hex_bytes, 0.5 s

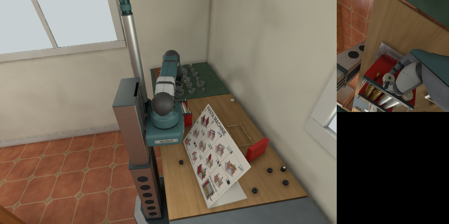R -18 771 1094, -13 1 -99, -3 100 1, 11, tips 17 29 124, 16 64 125, 7 45 63. Base. Camera 865, -5 62 78, 100 8 0

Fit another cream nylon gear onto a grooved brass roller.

7DE7FD887800800800FFF7EE7F680A800800800800800800800800800
